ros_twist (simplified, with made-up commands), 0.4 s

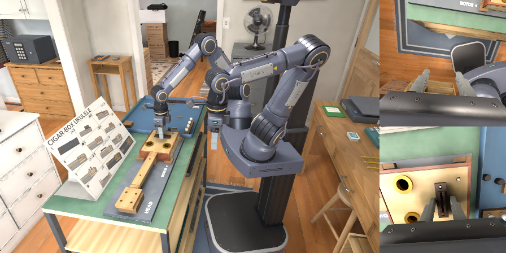R 480 -40 931, 0 0 -100, -34 -94 0, 33. L 299 326 1117, 0 0 -100, -30 -96 0, 58. Base. Camera 479 1031 1606, -11 -85 -51, -99 14 -2

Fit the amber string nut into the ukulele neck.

right_twist: {linear: {x: 0.000, y: 0.000, z: 0.039}, angular: {x: 0.00, y: 0.00, z: 0.00}}
right_gripper: {position: 0.033}
left_twist: {linear: {x: 0.000, y: 0.000, z: 0.000}, angular: {x: 0.00, y: 0.00, z: 0.00}}
left_gripper: {position: 0.058}
cmd_vel: {linear: {x: 0.000, y: 0.000}, angular: {z: 0.000}}
